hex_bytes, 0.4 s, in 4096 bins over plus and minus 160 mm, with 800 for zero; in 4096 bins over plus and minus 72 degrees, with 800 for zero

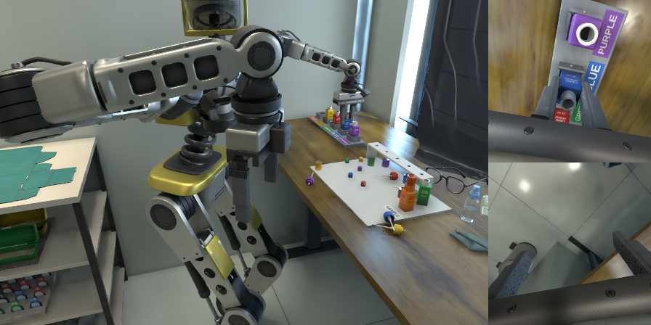R 12 282 471, 0 100 0, 38 0 92, 110. L 397 493 1370, 0 100 0, -97 0 -24, 27. Base. Camera 569, -2 44 90, 100 3 0

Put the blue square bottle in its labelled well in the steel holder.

8008008008008008000008027FE8367FE80C7F3FFF800800800
